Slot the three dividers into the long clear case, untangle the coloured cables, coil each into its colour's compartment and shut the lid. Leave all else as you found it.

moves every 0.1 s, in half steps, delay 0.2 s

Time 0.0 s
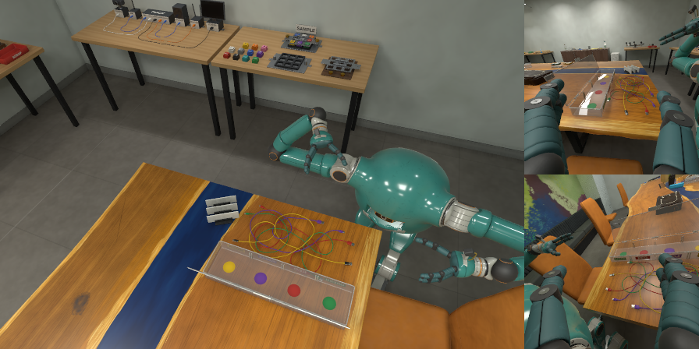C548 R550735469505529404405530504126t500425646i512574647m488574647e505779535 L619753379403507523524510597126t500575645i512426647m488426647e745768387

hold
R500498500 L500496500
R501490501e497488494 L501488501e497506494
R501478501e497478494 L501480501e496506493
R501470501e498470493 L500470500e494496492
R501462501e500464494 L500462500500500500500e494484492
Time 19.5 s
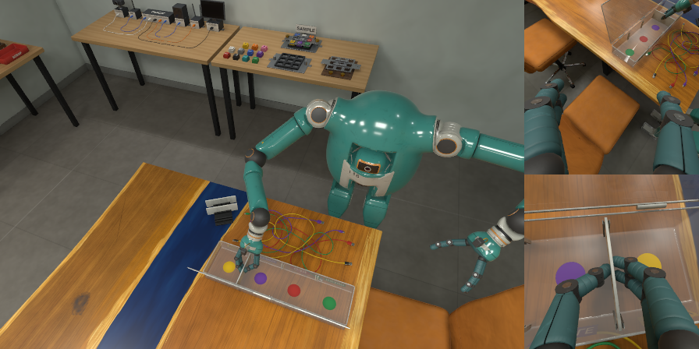C548 R467803398468583455411490545000t500493644i512507646m488508646e481752499 L634745368433571478469500595126t500575645i512426647m488426647e728705432

hold
Rt500514493i500486493m500488494
Rt500502499i500497499m500498499
Rt500499500i500501500m500501500
Rt500498500i500502500m500502500
Rt500497500i500503500m500503500
Rt500494500i500507500m500506500
Rt500490501i500510500m500509500
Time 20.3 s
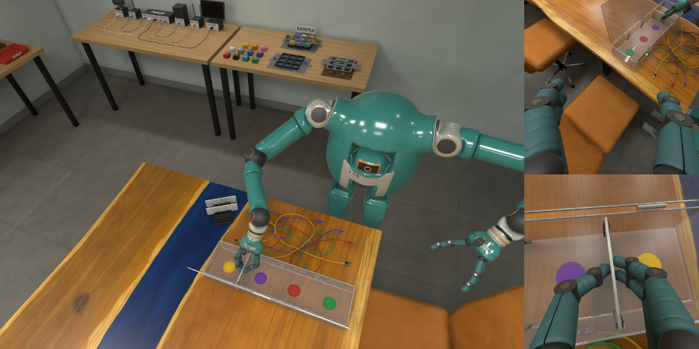C548 R467803398468583455411490545003t500490645i512509647m488510647e481752499 L634744368433571478469500595126t500575645i512426647m488426647e728705432

Rt500492501i500508500m500507500
hold
hold
hold
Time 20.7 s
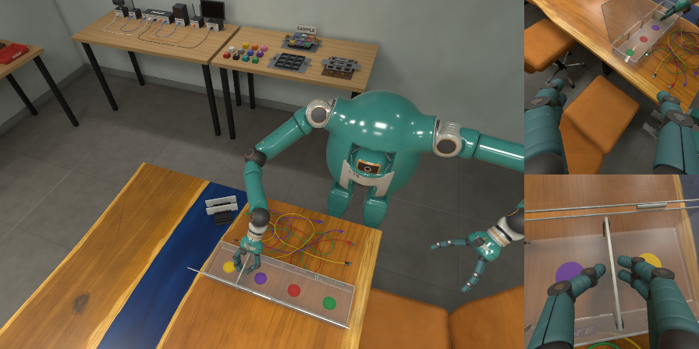C548 R467803398468583455411490545020t500481645i512518647m488518647e481752499 L634744368433571478469500595126t500575645i512426647m488426647e728705432

hold
R500490500
R500466500
R499440501500506500500
R500416503499516501500
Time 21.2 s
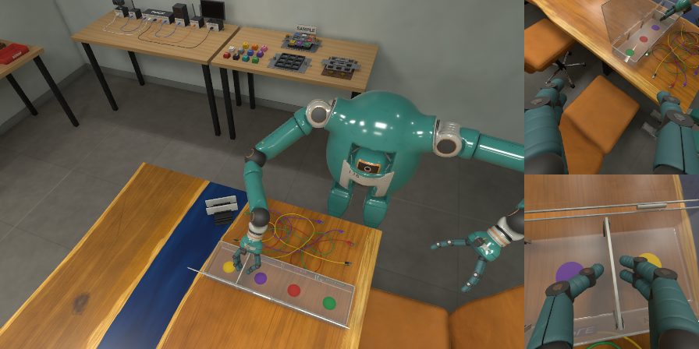C548 R467801398468583455411490545022t500480646i512519647m488519647e480751499 L634744368433571478469500595126t500575645i512426647m488426647e728705432

R496410516497526500500
R484430546496534499500
R473458574496536499500
R466482592497534500500e484496565
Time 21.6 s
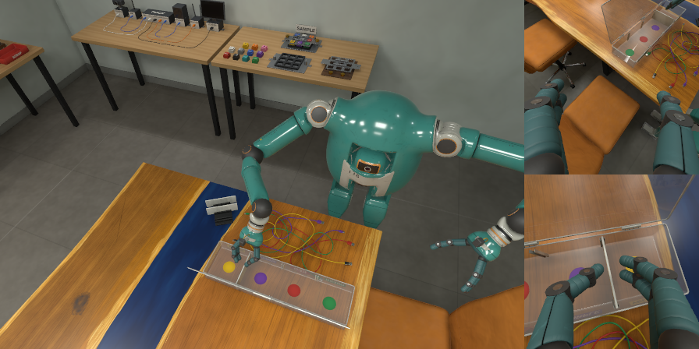C548 R466784400462582458419491557022t500480646i512519647m488519647e477745499 L635744368433571478469500595126t500575645i512426647m488426647e728705432

R463496598497532500500e486498575
R463500598497530500500e487494579
R463502598497530500500
R463500598497530500500
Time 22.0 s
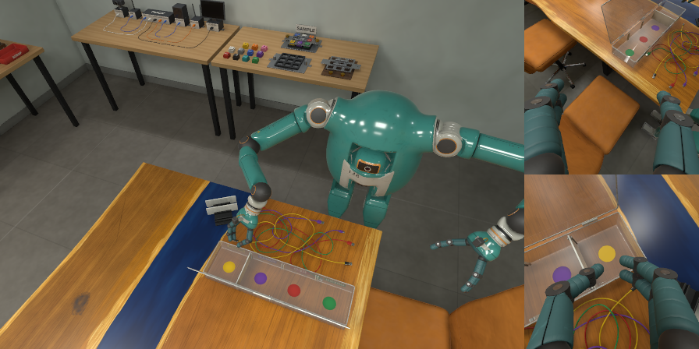C548 R459780421452581467436493576022t500480646i512519647m488519647e473744515 L634745368433571478469500595126t500575645i512426647m488426647e728705432

R463502598497530500500
R463500598497530500500
R463500598497530500500
R463500598497532500500e510480576
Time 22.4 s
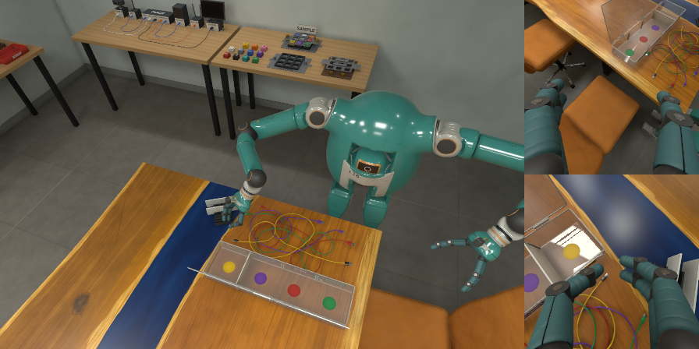C548 R451780443446580476455496589022t500480646i512519647m488519647e472739533 L634744368433571478469500595126t500575645i512426647m488426647e728705432

R465508594497530500500
R466524587497528500500
R476536568497522500500
R488538536500512500500
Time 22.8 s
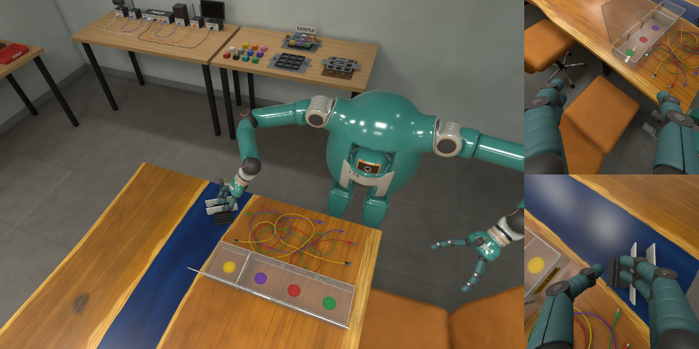C548 R443781465441580486476499597022t500480646i512519647m488519647e475736549 L634744368433571478469500595126t500575645i512426647m488426647e728705432

R495532511
R499518501
hold
hold
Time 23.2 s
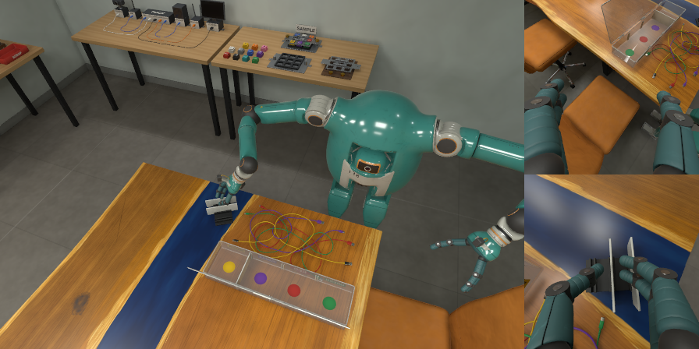C548 R440788472441580491483499599022t500480646i512519647m488519647e477738552 L634745368433571478469500595126t500575645i512426647m488426647e728705432

hold
hold
R501520499500504500500
R503540497500506500500
R501546499500506500500
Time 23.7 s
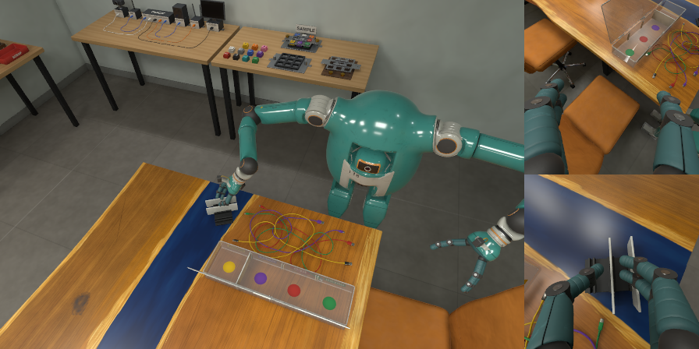C548 R440789472440580491484499599022t500480646i512519647m488519647e477739552 L634744368433571478469500595126t500575645i512426647m488426647e728705432

R501544499
R501538499500502500500
R500530500
R500516500
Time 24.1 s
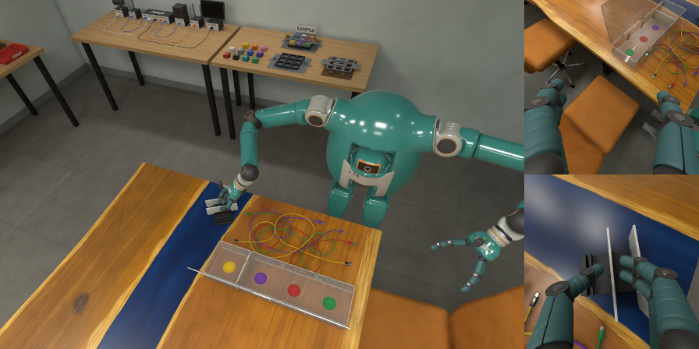C548 R441799472440580493487499599022t500480646i512519647m488519647e479744550 L634744368433571478469500595126t500575645i512426647m488426647e728705432

R500506500
hold
hold
Rt500504500i500496500m500496500
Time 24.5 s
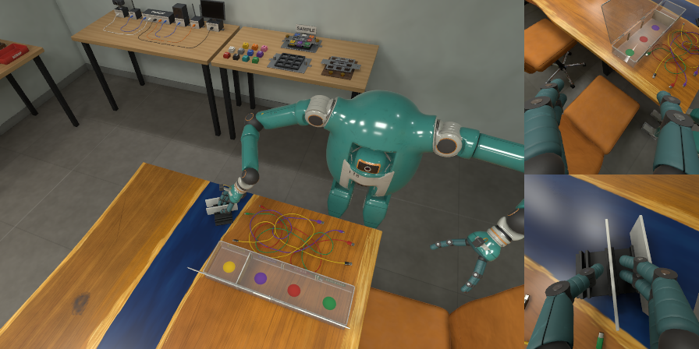C548 R441802472440580493488499599022t500480646i512519647m488519647e480745550 L634744368433571478469500595126t500575645i512426647m488426647e728705432

Rt500505500i500495500m500495500
Rt500505500i500495500m500495500
Rt500505500i500495500m500495500
Rt500505500i500495500m500495500
Rt500505500i500495500m500495500
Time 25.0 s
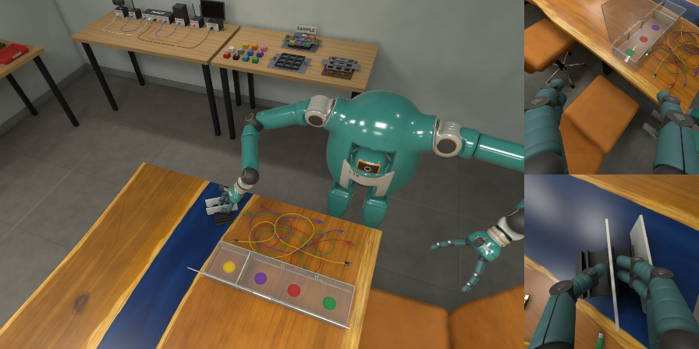C548 R441802472440580493488499599011t500486646i512514647m488514647e480745550 L634744368433571478469500595126t500575645i512426647m488426647e728705432

Rt500505500i500495500m500495500
Rt500505500i500495500m500495500
Rt500501500i500495500m500499500
Rt500506497i500495498m500494498
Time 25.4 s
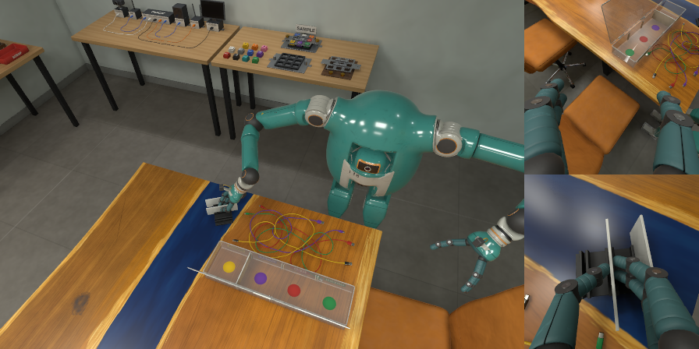C548 R441802472440580493488499599002t500491646i512509647m488509647e479745550 L634744368433571478469500595126t500575645i512426647m488426647e728705432

Rt500518490i500487493m500486493
Rt500528482i500480488m500478487
Rt500529481i500478487m500476486
hold
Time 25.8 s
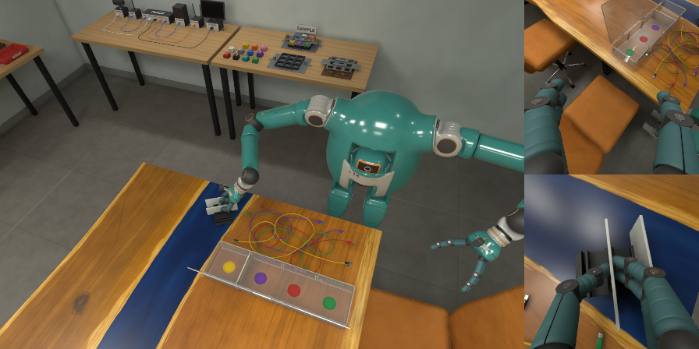C548 R441802472440580493488499599000t500492645i512507646m488508646e480745550 L634744368433571478469500595126t500575645i512426647m488426647e728705432

hold
hold
R500494500504500501500
R500486500507500501500
R501470499507500501500
